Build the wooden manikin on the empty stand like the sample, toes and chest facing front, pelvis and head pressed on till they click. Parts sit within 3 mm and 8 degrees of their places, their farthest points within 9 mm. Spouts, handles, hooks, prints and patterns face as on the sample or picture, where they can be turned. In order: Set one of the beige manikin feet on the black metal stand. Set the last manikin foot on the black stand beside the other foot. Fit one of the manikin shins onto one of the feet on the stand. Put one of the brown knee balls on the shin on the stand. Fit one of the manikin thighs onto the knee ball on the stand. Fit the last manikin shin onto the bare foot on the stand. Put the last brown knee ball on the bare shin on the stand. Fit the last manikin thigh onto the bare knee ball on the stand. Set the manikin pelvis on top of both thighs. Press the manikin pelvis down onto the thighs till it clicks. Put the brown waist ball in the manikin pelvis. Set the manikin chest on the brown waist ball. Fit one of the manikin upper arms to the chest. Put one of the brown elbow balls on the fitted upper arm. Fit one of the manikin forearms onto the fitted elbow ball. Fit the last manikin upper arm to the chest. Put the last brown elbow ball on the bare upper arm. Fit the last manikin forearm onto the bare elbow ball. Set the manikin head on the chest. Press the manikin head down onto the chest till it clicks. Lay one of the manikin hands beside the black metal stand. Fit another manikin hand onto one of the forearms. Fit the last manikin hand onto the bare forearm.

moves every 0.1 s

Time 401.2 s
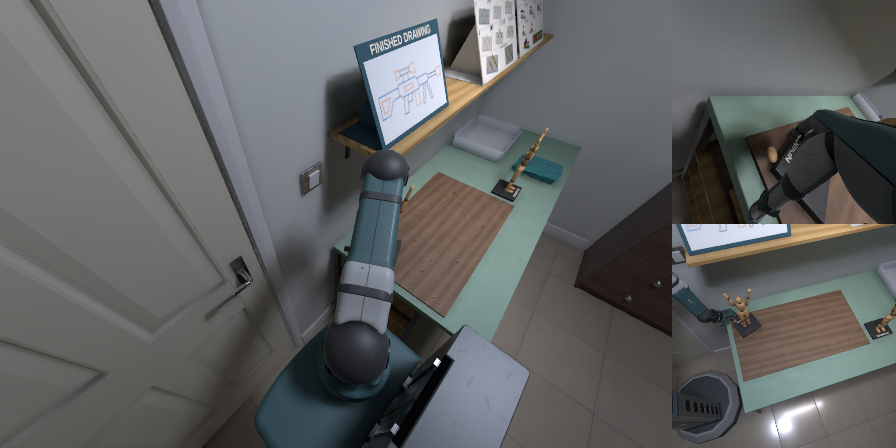C547 R531719409500600498522502597071t515488623i515604624m506544574e525579363 E454549

hold
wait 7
R500500501500501500500t500512501i500492501
R500500501500501501500t500517501i500487501
R501500502500501501500t500515501i500489501
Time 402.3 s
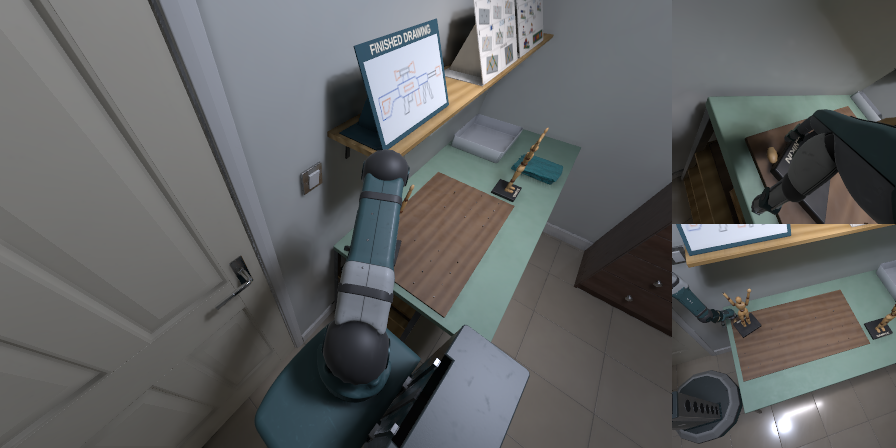C547 R531719409499600498523502597057t515498624i515596627m506544574e525580363 E454549

R501500502500501501500t500513500i500494499
R500501502500502501500t500513500i500493499
R500501502t500513500i500491499
R500501502500501501500t500511500i500490500
